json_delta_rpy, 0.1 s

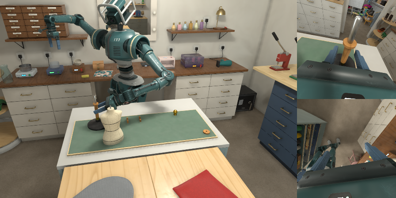R 343 -439 347, 0 0 -100, 0 -100 0, 110. L 531 298 117, 68 -63 -37, -68 -74 0, 52. Base. Camera 1153 1212 730, -69 -57 -45, -64 77 0

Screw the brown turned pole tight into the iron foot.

{"left": {"position": {"x": 0.5, "y": -1.1, "z": 6.6}, "rotation": {"roll": 2.3, "pitch": 3.6, "yaw": 1.1}}}
